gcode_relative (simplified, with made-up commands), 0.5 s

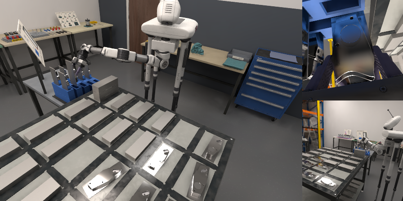R 604 -636 176, 68 -17 -71, 23 97 -1, 68. Base. Camera 1590 329 820, -78 -23 -58, -32 94 6

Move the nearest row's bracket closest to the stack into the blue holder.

G91 G1 X-4.0 Y-7.9 Z-1.5 A1.0 B-0.4 C-1.6 S58.4
